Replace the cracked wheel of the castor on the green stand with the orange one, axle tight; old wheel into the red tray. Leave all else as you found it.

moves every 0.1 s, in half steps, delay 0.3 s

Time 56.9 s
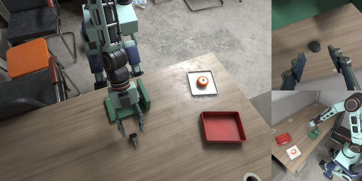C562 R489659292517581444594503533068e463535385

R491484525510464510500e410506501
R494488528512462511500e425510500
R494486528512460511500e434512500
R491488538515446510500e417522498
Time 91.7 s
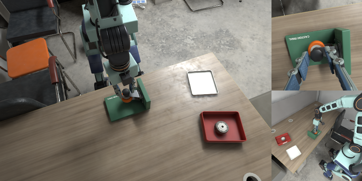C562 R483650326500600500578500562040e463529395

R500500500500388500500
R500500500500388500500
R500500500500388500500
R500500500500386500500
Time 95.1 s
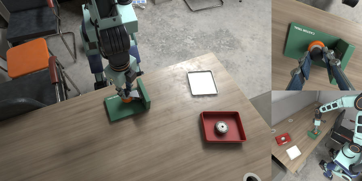C562 R484650326500600500567500574030e462529395

R500502500500614500500e526502507
R500502500500612500500
R500502500500614500500
R500502500500614500500
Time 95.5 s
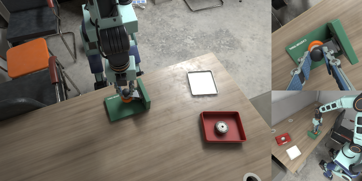C562 R484650326500600500600500498030e466529396

R500502500500614500500
R500502500500614500500
R500502500500614500500
R500502500500612500500
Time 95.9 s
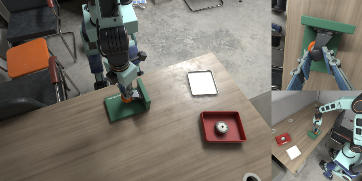C562 R484650326500600500556500417030e472530397

R500502500500612500500
R500502500500614500500
R500502500500614500500
R500502500500614500500
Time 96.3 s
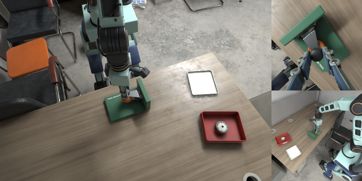C562 R483650326500600500474500403030e477531399

R500502500500604500500
R500502500500564500500
R500502500500524500500
hold
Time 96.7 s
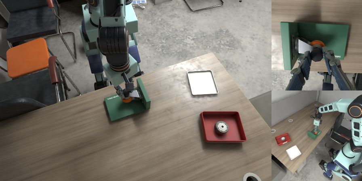C562 R483650326500600500411500455030e483532400

hold
R500502500500498500510
hold
hold
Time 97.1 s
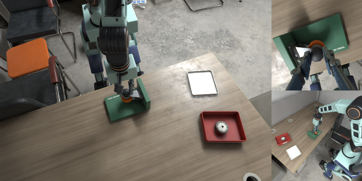C562 R483650326500600500403500474030e484533400

hold
R500500500500492500500
R500500500500454500500
R500500500500410500500
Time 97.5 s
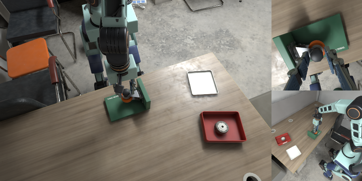C562 R483651326500600500404500473040e484533400

R500500500500390500500
R500498500500388500500
R500498500500388500500
R500498500500386500500
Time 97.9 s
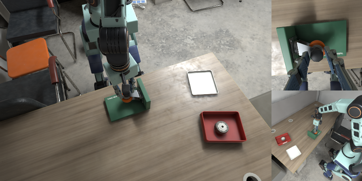C562 R483651327500600500425500434040e480531399

R500500500500386500500
R500500500500388500500
R500500500500388500500
R500500500500386500500
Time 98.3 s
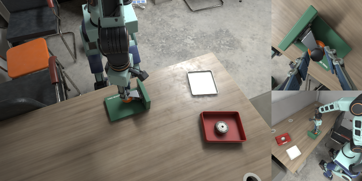C562 R484650326500600500501500400040e474530398

R500500500500388500500
R500500500500388500500
R500500500500388500500
R500500500500386500500
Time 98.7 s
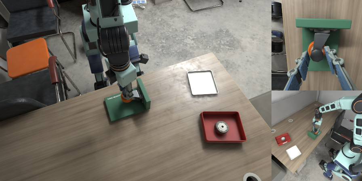C562 R484651327500600500576500435040e469530397

R500500500502386501500
R500500500502388501500
R500500500500386500500
R500500500500386500500
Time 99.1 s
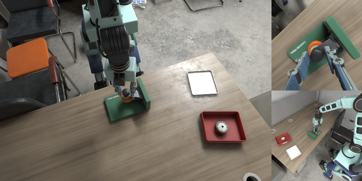C562 R484650326500600499600500504040e466529396

R500500500500386500500
R500500500500388500500
R500500500500388500500
R500500500500386500500
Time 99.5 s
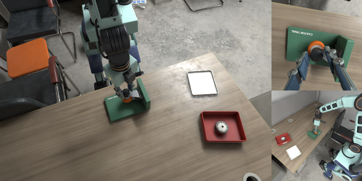C562 R484650326500600500554500584040e461529394

R498500499500386500500
R500500500500388500500
R500500500500386500500
R500500500500388500500
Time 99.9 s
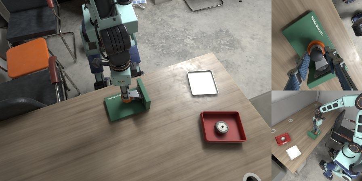C562 R484650326500600500482500598040e458529394

R500500500500386500500
R500500500500388500500
R500500500500388500500e485504494
R500500500500394500480
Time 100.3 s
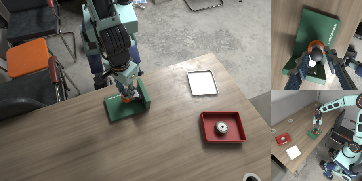C562 R484650326500600500409500542040e453530392

R500500500500432500500
hold
hold
R500500500500500500500
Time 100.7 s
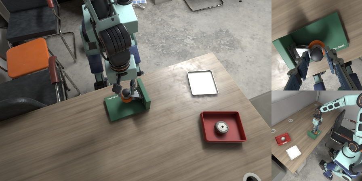C562 R484650326500600500406500465038e449531391

hold
hold
hold
R500502500500548500500
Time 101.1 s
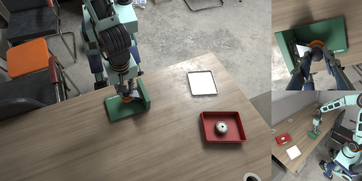C562 R484650326500600500408500462030e449531391

R500502500500596500500
R500502500500612500500
R500502500500612500500
R500502500500614500500
R500502500500614500500
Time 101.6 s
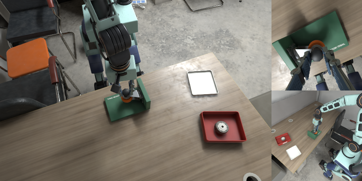C562 R484650326500600500400500496030e451530391

R500502500500614500500
R500502500500614500500
R500502500500614500500
R500502500500614500500
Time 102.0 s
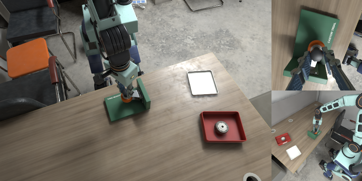C562 R484650326500600500438500579030e457530393

R499502502500614500500
R499502502500614500500
R499502502500614500500
R499502502500614500500
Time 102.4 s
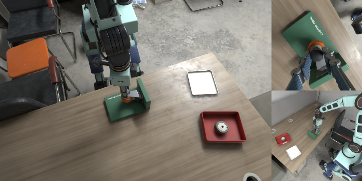C562 R484650326500600500509500600030e460530394

R499502502500614500500
R499502502500612500500
R499502502500614500500
R499502502500614500500
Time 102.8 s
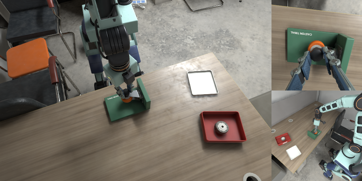C562 R484650326500600500581500558030e464529395

R499502502500612500500
R499504502500612500500
R499504502500614500500
R499502502500614500500
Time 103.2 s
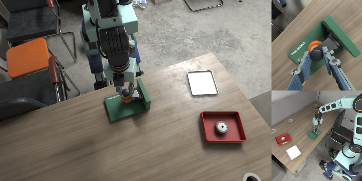C562 R484650326500600500597500477030e468530396

R499504502500614500500
R500504500500614500500
R500504500500614500500
R500504500500612500500
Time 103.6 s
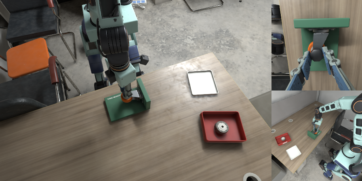C562 R484651326500600500547500412030e472530397

R500504500500614500500
R500502500500614500500
R500504500500612500500
R500504500500606500500
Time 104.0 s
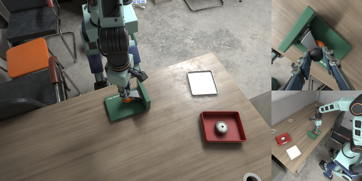C562 R483651326500600500464500407030e477531398

R500502500500566500500
R500502500500524500500
hold
hold
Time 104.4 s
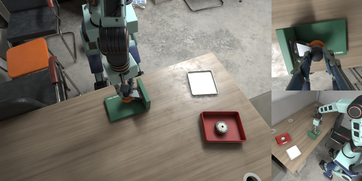C562 R483651326500600500405500470030e483532400

R500502500500500500510
hold
hold
hold
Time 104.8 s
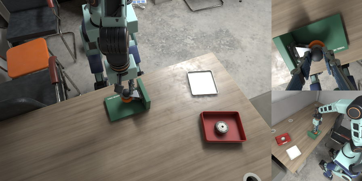C562 R483651326500600500403500474031e483533400

R500500500500474500500
R500500500500428500500
R500500500500396500500
R500500500500388500500
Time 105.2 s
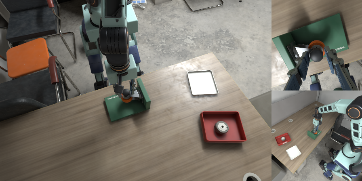C562 R483651326500600500404500472040e483533400

R500498500500388500500
R500498500500388500500
R500498500500386500500
R500500500500386500500
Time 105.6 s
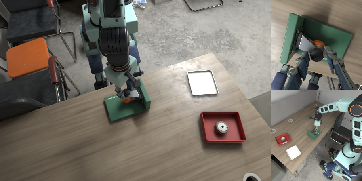C562 R483651327500600500450500414040e478531399

R500500500500386500500
R500500500500386500500
R500500500500386500500
R500500500500386500500
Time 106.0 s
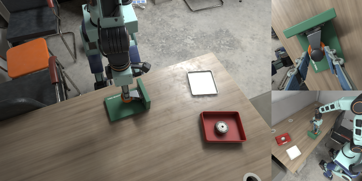C562 R484651327500600500542500409040e472530397

R500500500500386500500
R500500500502386501500
R500500500502386501500
R500500500500388500500
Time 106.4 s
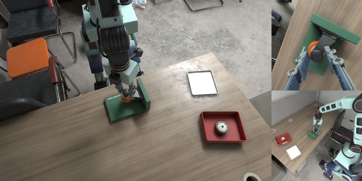C562 R484651327500600499592500462040e468529397

R498500499500388500500
R500500500500386500500
R500500500500386500500
R500500500500386500500
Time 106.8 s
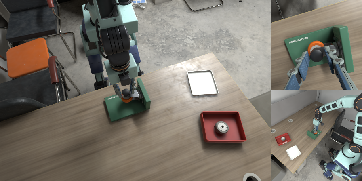C562 R484651326500600500584500554040e463529395

R500500500500388500500
R500502500500388500500
R500500500500386500500
R500500500502388501500
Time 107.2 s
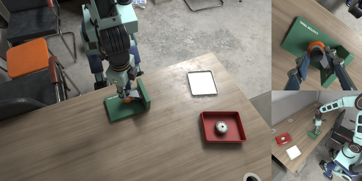C562 R484651326500600500515500599040e459529394

R500500500500386500500
R500500500500388500500
R500500500500388500500
R500500500500388500500
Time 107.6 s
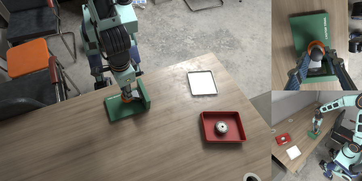C562 R484651326500600500444500583040e456530393

R500500500500386500500
R500500500500386500500
R500500500500412500480
R500500500500458500500
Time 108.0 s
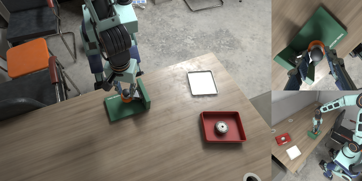C562 R484650326500600500401500512040e452530391

hold
hold
hold
hold
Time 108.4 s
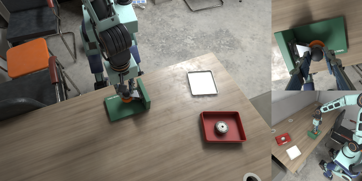C562 R484650326500600500408500462031e448531390

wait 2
R500502500500546500500
R500502500500594500500
R500502500500614500500
R500502500500614500500
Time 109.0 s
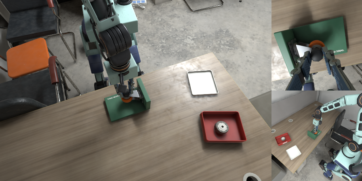C562 R484650326500600500408500462030e448531390

R500502500500612500500
R500502500500614500500
R500502500500614500500
R500502500500614500500
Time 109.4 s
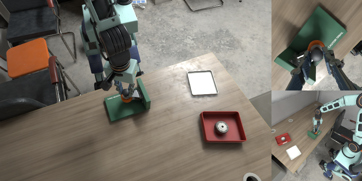C562 R484650326500600500411500546030e454530392

R500502500500614500500
R500502500500614500500
R500502500500612500500
R500502500500614500500
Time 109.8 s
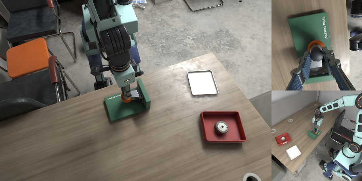C562 R484651326500600500467500594030e457530393

R499502502500614500500
R499502502499612502500
R499502502500612500500
R499502502500614500500
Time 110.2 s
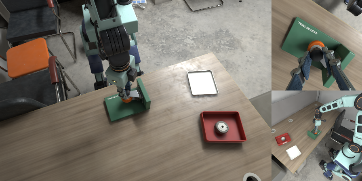C562 R484651326500600500559500581030e462530394

R499502502500614500500
R499502502500614500500
R500502500500614500500
R500502500500614500500
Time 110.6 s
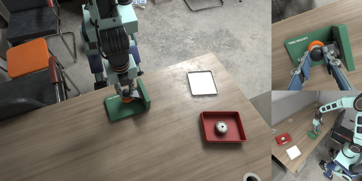C562 R484651326500600500598500520030e465529395

R500502500500614500500
R499502502500614500500
R500502500500612500500
R500502500500614500500
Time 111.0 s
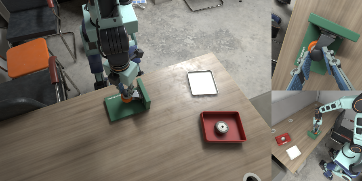C562 R484651326500600500572500431030e470530397

R500502500500614500500
R500502500500614500500
R500502500500614500500
R500502500500612500500
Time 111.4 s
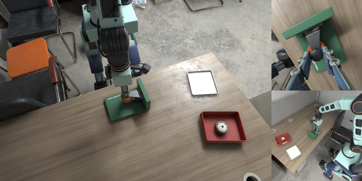C562 R483651326500600500506500400030e473530398

R500502500500612500500
R500502500500608500500
R500502500500570500500
hold
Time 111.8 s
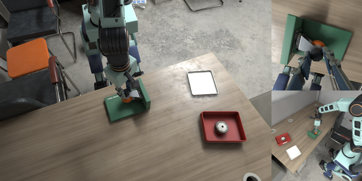C562 R483651326500600500422500437030e480532399

R500502500500506500500
hold
R500502500500502500526
hold
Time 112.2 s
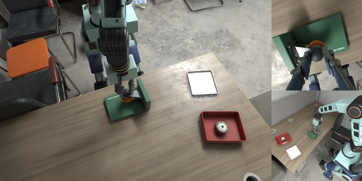C562 R483651327500600500404500472030e482532399

hold
hold
hold
hold
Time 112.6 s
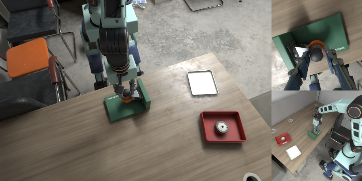C562 R483651327500600500404500473052e482532399

R500496500
R500476500
R499454502498500499524
R497438510494492499500
R495430522488482498500
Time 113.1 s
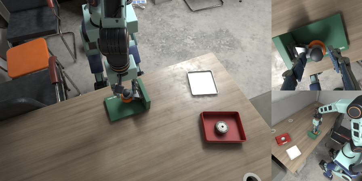C562 R483651327500600500404500473056e481532400

R490428540477472496500
R484430550470464497500
R483442552470462497500
R488454546473464499500
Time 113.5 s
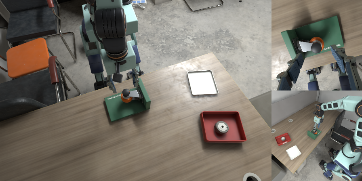C562 R483639329501600495406499467079e474526409

R492464535478472502500
R494474524485482503500e439508549
R496488511492492502500e479504525
hold
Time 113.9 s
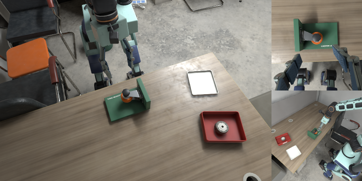C562 R480626339508596473418491444080e444520431

hold
hold
hold
hold
